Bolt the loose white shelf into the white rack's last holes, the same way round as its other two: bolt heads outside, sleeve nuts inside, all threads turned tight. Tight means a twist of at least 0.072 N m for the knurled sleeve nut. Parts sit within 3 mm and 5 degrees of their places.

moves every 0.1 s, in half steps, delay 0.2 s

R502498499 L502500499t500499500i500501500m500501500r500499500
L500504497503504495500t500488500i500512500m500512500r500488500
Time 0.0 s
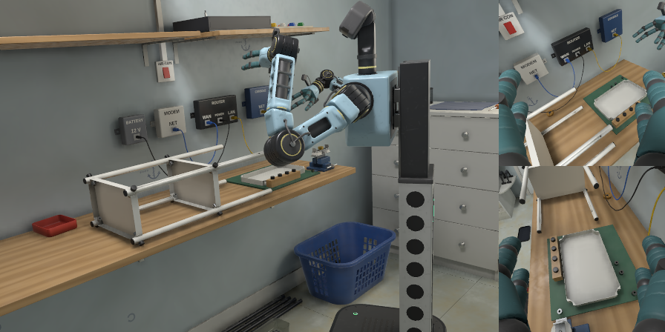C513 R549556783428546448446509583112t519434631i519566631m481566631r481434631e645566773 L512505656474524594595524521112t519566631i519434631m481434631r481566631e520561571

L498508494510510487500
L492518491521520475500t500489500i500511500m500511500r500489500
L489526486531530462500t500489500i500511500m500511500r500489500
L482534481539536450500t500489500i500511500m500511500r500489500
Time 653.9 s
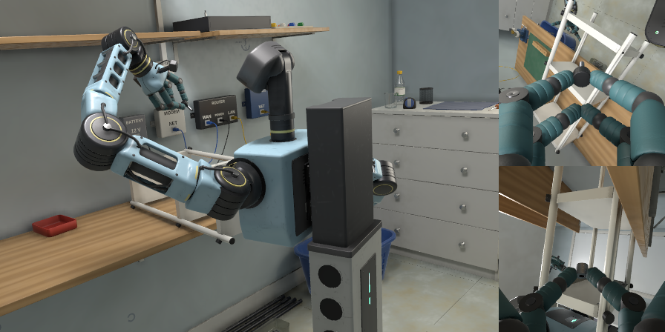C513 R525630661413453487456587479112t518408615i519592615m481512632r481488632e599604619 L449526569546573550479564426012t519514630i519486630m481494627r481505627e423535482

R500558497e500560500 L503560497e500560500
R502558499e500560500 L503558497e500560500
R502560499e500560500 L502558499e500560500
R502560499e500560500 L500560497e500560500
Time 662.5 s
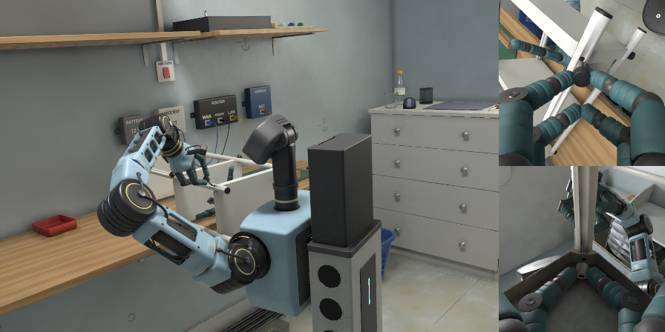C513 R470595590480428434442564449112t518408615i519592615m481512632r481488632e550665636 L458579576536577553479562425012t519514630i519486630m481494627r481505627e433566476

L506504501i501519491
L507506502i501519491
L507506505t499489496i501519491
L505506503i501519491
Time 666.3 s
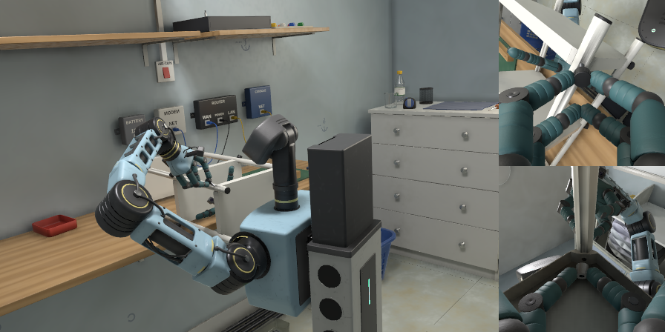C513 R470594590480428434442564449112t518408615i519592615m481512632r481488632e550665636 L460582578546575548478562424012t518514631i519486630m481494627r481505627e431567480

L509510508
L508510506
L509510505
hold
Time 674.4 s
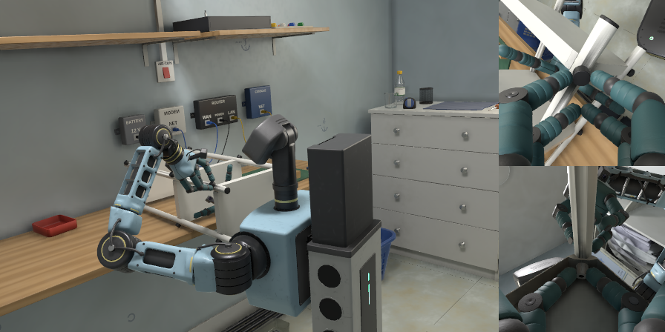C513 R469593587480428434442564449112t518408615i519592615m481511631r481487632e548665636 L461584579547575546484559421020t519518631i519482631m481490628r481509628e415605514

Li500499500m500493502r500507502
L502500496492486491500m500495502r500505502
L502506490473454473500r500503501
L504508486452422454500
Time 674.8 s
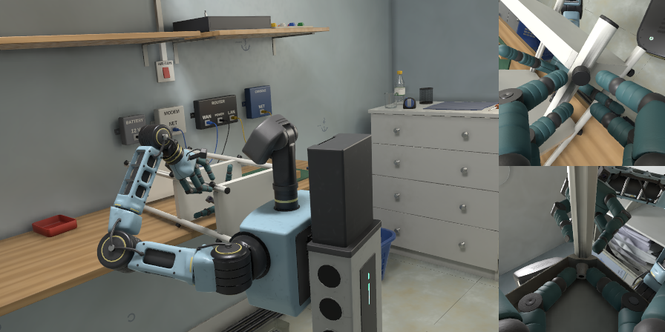C513 R469593587480428434442564449112t518408615i519592615m481511631r481487632e548665636 L461584579547575546484559421025t519521631i519479631m481482630r481518630e415605514

R502498499 L506510482436402441500
L509508480427394433500m500499500r500501500
L512504480422392430500
L513502479420392428500
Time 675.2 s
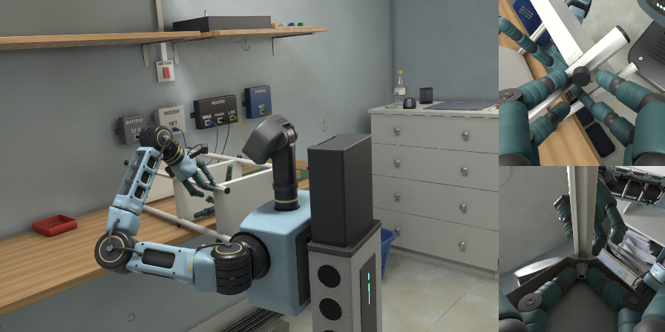C513 R469592587480428434442564449112t518408615i519592615m481511631r481487632e548665636 L462585578547576546528537411025t519521631i519479631m481480631r481520631e414603509

L516498482419392427500
L519494485419392427500
L520492489419392427500e502470462
Re501494507 L519488492420392428500
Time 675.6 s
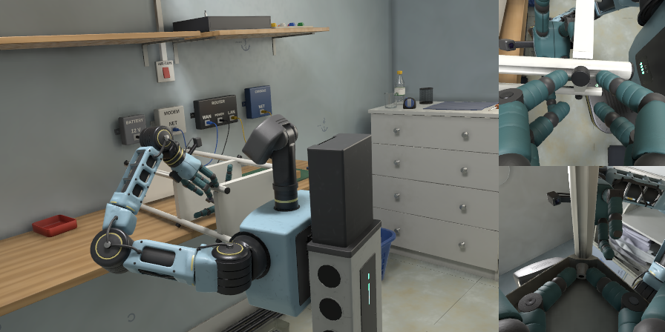C513 R469592587480428434442564449112t518408615i519592615m481511631r481487632e548665636 L464586574551576541580475445025t519521631i519479631m481479631r481521631e414599504

L520488496420392428500
L518484500420392428500
L518484503419392427500
L514482507419392427500
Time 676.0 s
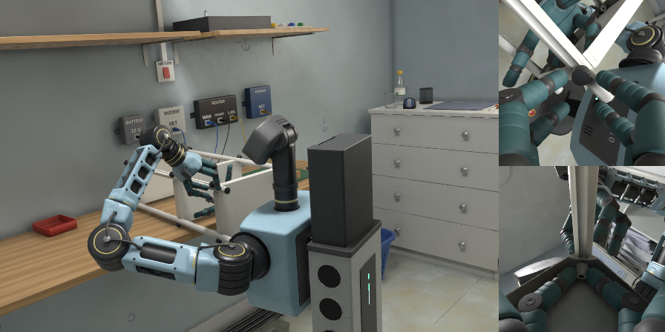C513 R469592587480428433442564449112t518408615i519592615m481511631r481487632e548665637 L467584574556573539578438504025t519521631i519479631m481479631r481521631e414594499

L510482510419392427500
L509484514420392428500
L506486516420392428500
L501488517420392428500
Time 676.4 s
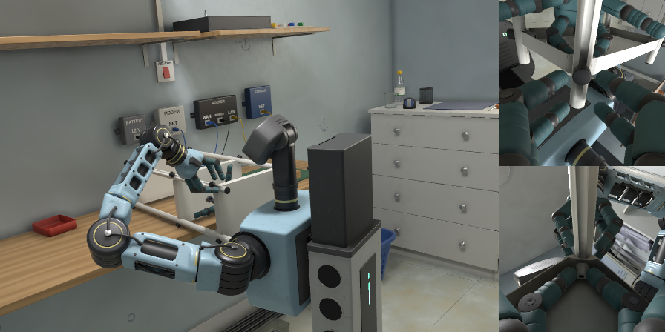C513 R469592587480428434442564449112t518408615i519592615m481511631r481487632e548665637 L469582575560568542531432567025t519521631i519479631m481479631r481521631e416589494

L497490518419392427500e519462469
L491492518419392427500
L488494517419392427500
L487498516420392428500
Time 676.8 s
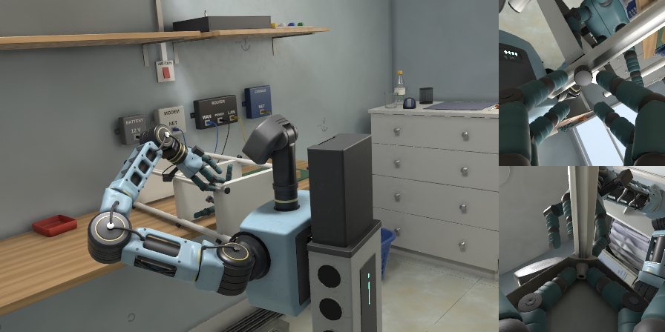C513 R469592587480428434442564449112t518408615i519592615m481511631r481487632e548665637 L469580578559565547464469588025t519521631i519479631m481479631r481521631e418584489

L485502513420392428500
L483506511419392429500
L482508507420392428500
L481510502420392428500
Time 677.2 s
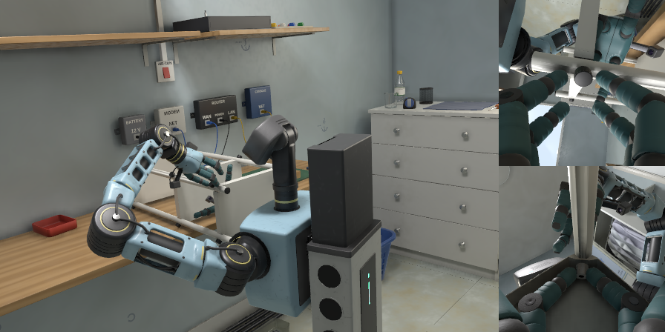C513 R469592587480428434442564449112t518408615i519592615m481511631r481487632e548665637 L466580581556565552420525554025t519521631i519479631m481479631r481521631e421579485

L483512498420392428500e531460477
L485514494419392427500
L489516493418392428500
L494516492427404436500
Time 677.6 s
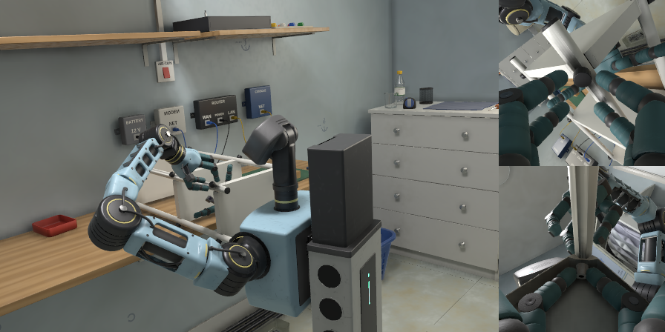C513 R469592587480428434442564449112t518408615i519592615m481511631r481487632e548665637 L463582581550568554426566486025t519521631i519479631m481479631r481521631e426573482

L498510494449432457500
hold
L500502497
hold
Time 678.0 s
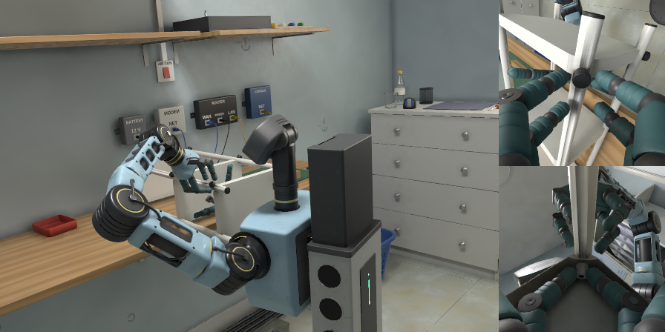C513 R469592587480428434442564449112t518408615i519592615m481511631r481487632e548665637 L462584581547572551467568434025t519521631i519479631m481479631r481521631e429569480

hold
hold
Lt500495500i500505500m500505500r500495500
hold
Lt500495500i500505500m500505500r500495500
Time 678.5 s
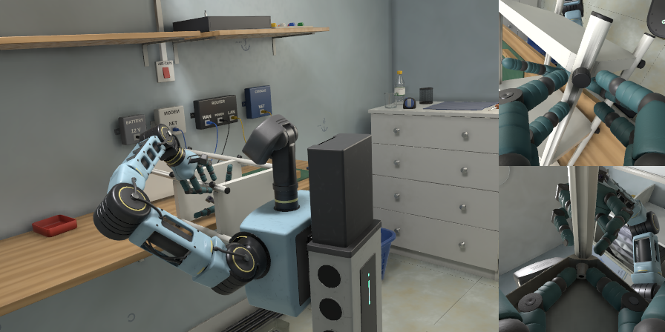C513 R469592587480428434442564449112t518408615i519592615m481511631r481487632e548665637 L462584580547572551471567431024t519520631i519480631m481480631r481520631e429568480

L502498499505504503500t500495500i500505500m500505500r500495500
L504494502525532521500t500495500i500505500m500505500r500495500
L508490506548564543500t500496498i500508497m500507497r500493497
L512486508568590561500t500491496i500516493m500514494r500486494
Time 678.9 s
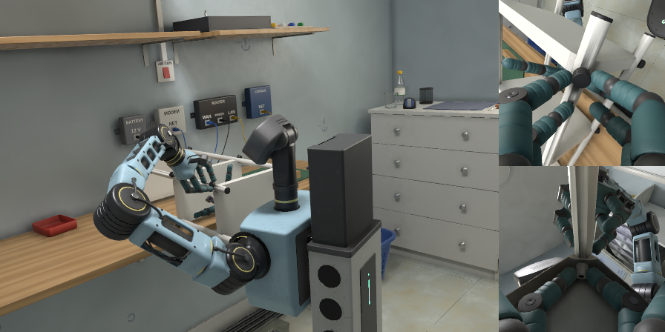C513 R469592587480428434442564449112t518408615i519592615m481511631r481487632e548665637 L462584580547572551470567433015t519515631i519484631m481485631r481515631e429569480

L516484507577602569500t500487493i500523488m500519490r500481490
L518484503581608573500m500515492r500485492
L520484499581610573500t500485494i500523489m500513493r500486493e472534520
L521486494582610575500
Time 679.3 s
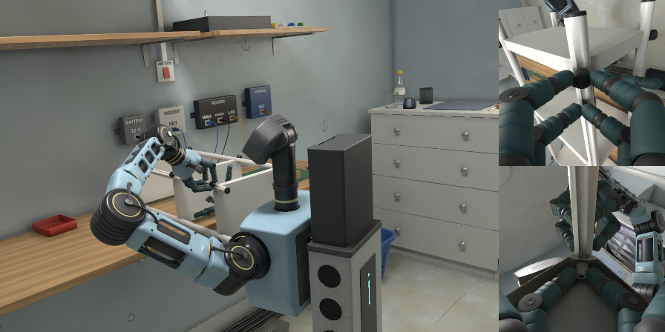C513 R469592587480428434442564449112t518408615i519592615m481511631r481487632e548665637 L464582582550568554424564489011t519514630i519486631m481494628r481506628e425574483

L521488491582610572500
L520492486582610572500
L519496485582610572500
L518498480582610572500
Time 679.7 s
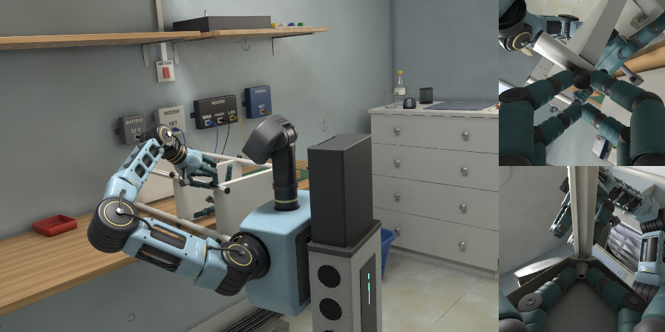C513 R469592587480428434442564449112t518408615i519592615m481511631r481487632e548665637 L467580581555565552421522557011t519514630i519486631m481494628r481505628e421579486

L513502479584610574500
L511506478581610573500e483534527
L508508478582610575500
L503510479581610573500
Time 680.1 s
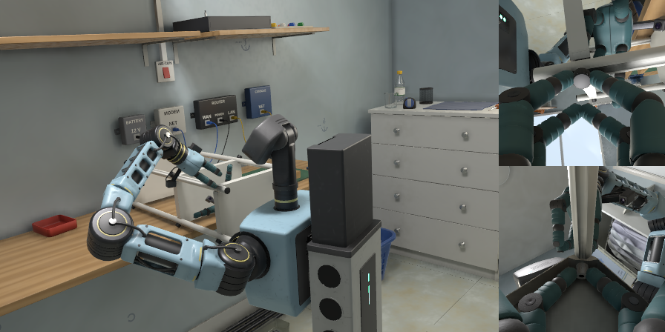C513 R469592587480428434442564449112t518408615i519592615m481511631r481487632e548665637 L469580578559565548460472587011t519514630i519486631m481494628r481505628e417586490

L499512480581610573500
L496514483581610573500
L492516484581610573500
L488516489581610573500
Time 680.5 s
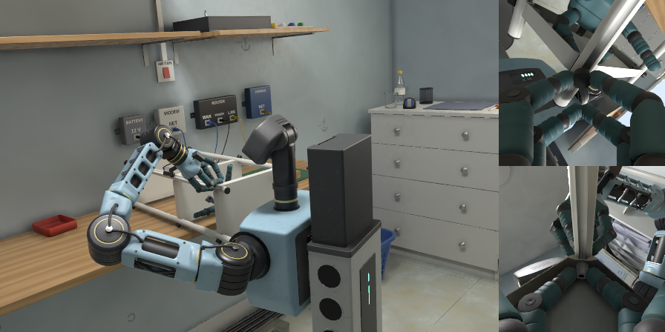C513 R469592588479428434442564449112t518408615i519592615m481511631r481487632e548665637 L469582575560569542528434569011t519514630i519486631m481494628r481505628e415591495

L485514491581610573500e493532529
L483512496584610574500e494530528
L482512500584610574500e496530529
L481508505582610575500e497530534
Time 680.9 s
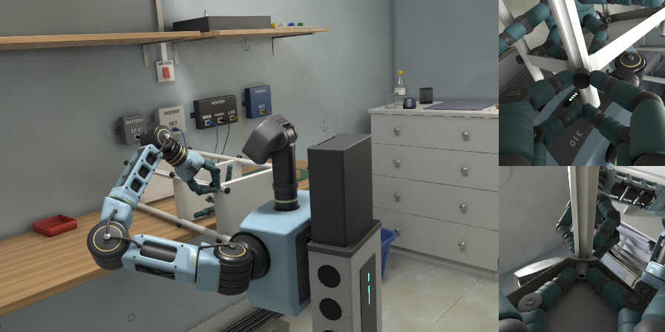C513 R469592588480428434442564449112t518408615i519592615m481511631r481487632e548665637 L467585574556573539578437507011t519514630i519486631m481494628r481505628e414596500

L482506510581610573500e499526537
L485502513581610573500
L484500515581610573500
L488496517582610575500
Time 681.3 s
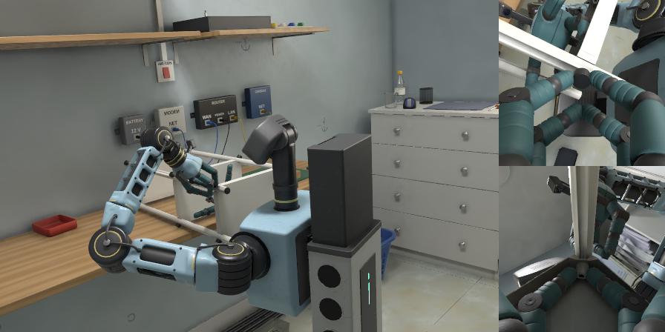C513 R469592587480428434442564449112t518408615i519592615m481511631r481487632e548665637 L464586575550576541577482439011t519514630i519486631m481494628r481505628e414600505

L491492518582610575500
L495490519582610575500
L498488517578604570500
L500490513559578553500
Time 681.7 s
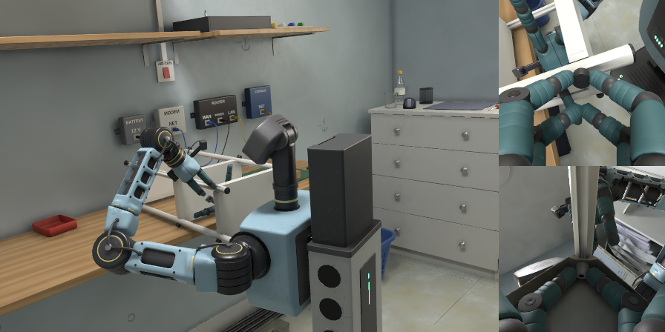C513 R469592587480428434442564449112t518408615i519592615m481511631r481487632e548665637 L462586578546575546527538411011t519513630i519486631m481494628r481505628e414605511

hold
L501496502
hold
hold
